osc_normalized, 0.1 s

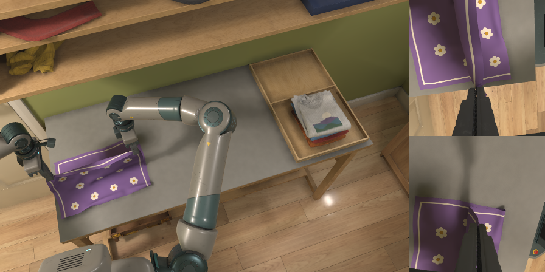R 569 -167 957, -10 -1 -99, -99 -6 10, 3. L 554 159 966, -11 0 -99, -99 -6 11, 2. Base. Camera -116 -239 2191, 47 -14 -87, -30 -95 -1

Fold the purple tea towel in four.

[-0.026, 0.002, 0.025, 0.003, -0.013, 0.000, 1.00, -0.032, 0.000, 0.031, 0.003, -0.014, 0.000, 0.94, 0.000, 0.000, 0.000]
